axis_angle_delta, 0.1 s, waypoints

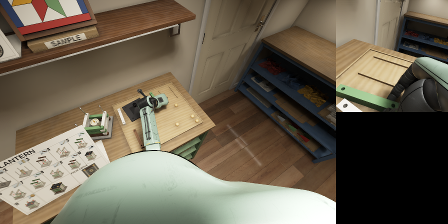R 706 -157 31, 41 8 -91, 19 -98 0, 3, tips 19 41 148, 21 72 150, 8 53 86, -13 49 76. Base. Camera 97 -23 840, 52 -18 -83, -33 -95 0

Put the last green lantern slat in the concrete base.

position: -0.1 0.7 3.1; rotation: 0.39 0.10 0.92 0.7; gripper: 0.0; thumb: 0.2 1.7 -0.5; index: 0.3 -1.6 -0.5; middle: 0.0 0.0 -0.4; ring: 0.0 0.0 -0.3
base: 0.0 0.0 0.0
